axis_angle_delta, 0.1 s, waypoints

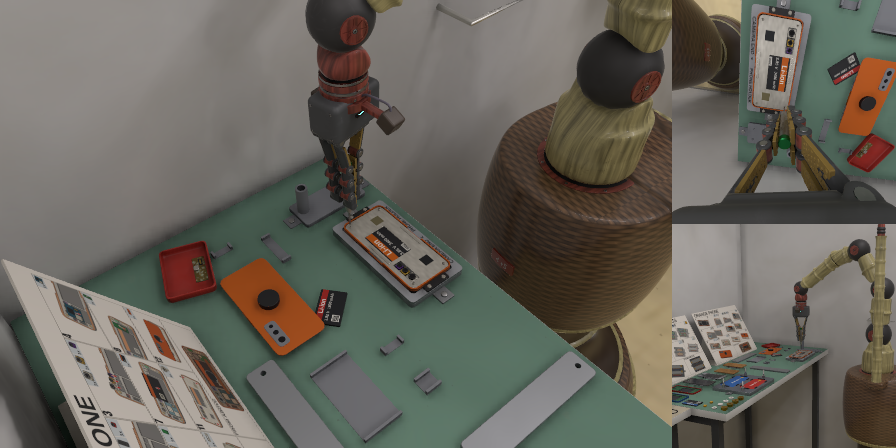R 509 -61 949, -1 1 -100, 95 31 0, 10. Base. Camera 843 512 1567, -33 -61 -72, -86 51 -4

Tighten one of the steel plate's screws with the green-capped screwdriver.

position: 0.1 0.0 0.0; rotation: 0.01 -0.01 1.00 29.5; gripper: 0.0
base: 0.0 -0.1 0.0
